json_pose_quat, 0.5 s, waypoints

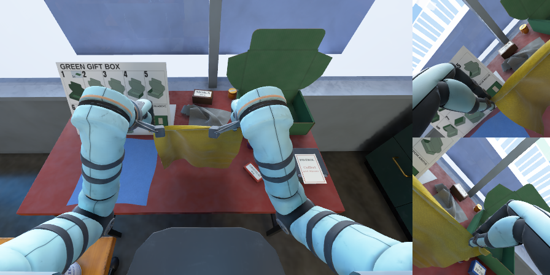R 401 -77 1082, 10 0 -99, 99 1 10, 0, tips 13 34 106, 14 46 106, 5 38 53. L 401 148 1082, 10 -1 -100, -100 0 -10, 0, tips 14 -32 106, 16 -43 105, 5 -38 53. Base. Head 0 52. Camera 86 0 1464, 58 0 -81, 0 -100 0
{"right": {"position": [0.401, -0.077, 1.082], "rotation": [0.037, 0.704, 0.709, 0.037], "gripper": 0.000, "thumb": [0.013, 0.034, 0.106], "index": [0.014, 0.046, 0.106], "middle": [0.005, 0.038, 0.053]}, "left": {"position": [0.401, 0.148, 1.082], "rotation": [0.032, -0.707, 0.705, -0.038], "gripper": 0.000, "thumb": [0.014, -0.032, 0.106], "index": [0.016, -0.043, 0.105], "middle": [0.005, -0.038, 0.053]}, "base": [0.000, 0.000, 0.000], "head": [-0.002, 0.909]}

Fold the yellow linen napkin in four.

{"right": {"position": [0.395, -0.077, 1.068], "rotation": [0.035, 0.704, 0.709, 0.035], "thumb": [0.014, 0.051, 0.100], "index": [0.017, 0.030, 0.099]}, "left": {"position": [0.394, 0.146, 1.069], "thumb": [0.014, -0.049, 0.100], "index": [0.016, -0.029, 0.100]}}
